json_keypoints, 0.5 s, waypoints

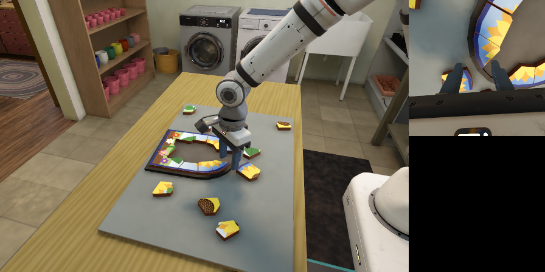R 508 -22 52, 0 0 -100, 74 -67 0, 47. Camera 423 511 539, 23 -77 -60, -96 -28 -1
{"arm": {"points": [508.3, -22.5, 172.3, 483.2, 0.0, 52.4, 532.9, -45.0, 52.2]}}

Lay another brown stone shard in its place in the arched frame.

{"arm": {"points": [448.3, -21.0, 164.3, 413.7, 9.7, 44.5, 481.1, -52.6, 44.2]}}
